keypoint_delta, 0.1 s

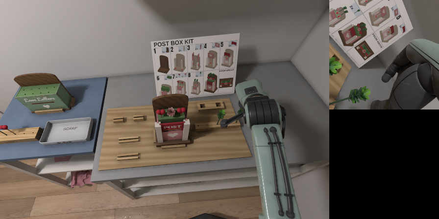R 296 528 390, 43 88 21, -4 -22 98, 25, tips 19 26 149, 20 87 150, 8 53 89, -13 48 80. Base. Camera 1506, -4 82 58, 100 5 0

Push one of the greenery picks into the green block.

R499504500500498505501500496t500500500i500500500m500500500r500500499 B500500500
